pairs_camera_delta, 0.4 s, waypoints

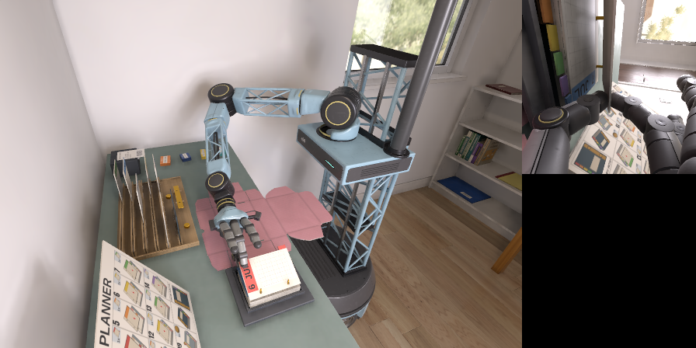R -51 242 783, 32 71 -62, 11 -68 -72, 0, tips 0 -11 175, 30 95 176, 0 8 178, -30 97 176. Base. Camera 717, 3 -84 -55

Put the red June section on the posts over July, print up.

position x=+7 y=-1 z=+3 thumb thumb_x=+0 thumb_y=+5 thumb_z=-2 index index_x=+0 index_y=-1 index_z=+1 middle middle_x=+0 middle_y=-9 middle_z=-4 ring ring_x=+0 ring_y=-3 ring_z=+1 | base forward=+0 left=+0 turn_left=+0.0
